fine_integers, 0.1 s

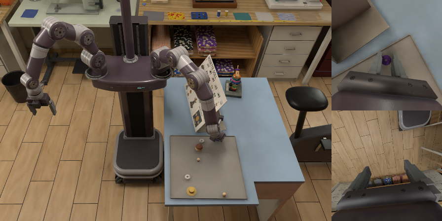R 323 -432 248, 0 0 -100, 0 100 0, 94. L 333 525 36, -37 32 -87, 64 77 1, 28. Base. Camera 1305 183 1374, -66 2 -75, 1 100 1
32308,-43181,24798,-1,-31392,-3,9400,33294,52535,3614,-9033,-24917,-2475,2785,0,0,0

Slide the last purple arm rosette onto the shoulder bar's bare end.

32286,-43205,24798,-1,-31397,-11,9400,34564,54315,6735,-8111,-25398,-3034,1907,24,5,-1
